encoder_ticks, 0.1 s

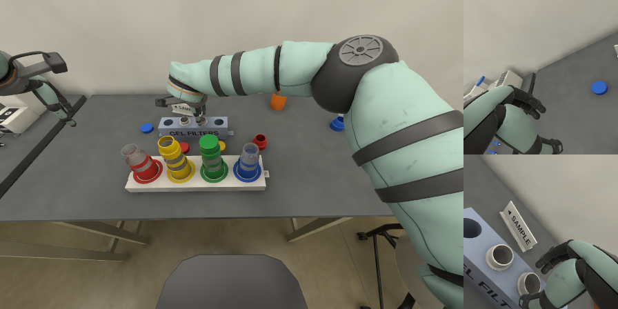R joints 118 16 -98 68 -125 77 -117, 591 110 83, 0 0 -100, 100 0 0, 43, tips 13 11 104, 18 67 105, 4 67 105. L joints 146 102 -119 127 -135 105 -125, 449 369 209, 0 0 -100, -77 -64 0, 44, tips 13 -11 105, 18 -68 105, 3 -68 106. Torso joints 191. Base. Head 0 43. Camera 174 2 439, 59 0 -81, 0 -100 0
3395,2228,932,2824,625,2919,721,43,13,11,104,18,67,105,4,67,105,3714,3213,689,3494,507,3239,627,44,13,-11,105,18,-68,105,3,-68,106,191,0,0,2048,2048,2538

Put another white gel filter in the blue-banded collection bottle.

3387,2225,928,2826,618,2913,732,34,13,16,104,18,62,105,4,62,105,3714,3213,689,3494,507,3239,626,44,13,-11,105,18,-69,105,3,-69,105,191,0,0,2048,2048,2538
